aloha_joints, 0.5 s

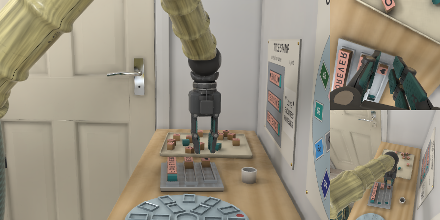R joints 144 27 31 109 -48 -59 -21, 694 -174 867, 0 -1 -100, 91 -42 0, 28. Torso joints 418. Camera 147 -1005 1150, 45 87 -18, 89 -46 -1
[2.516, 0.479, 0.549, 1.907, -0.830, -1.022, -0.365, 0.25, 0.418]

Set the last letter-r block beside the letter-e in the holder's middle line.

[2.391, 0.424, 0.775, 1.840, -0.888, -1.118, -0.882, 0.25, 0.418]
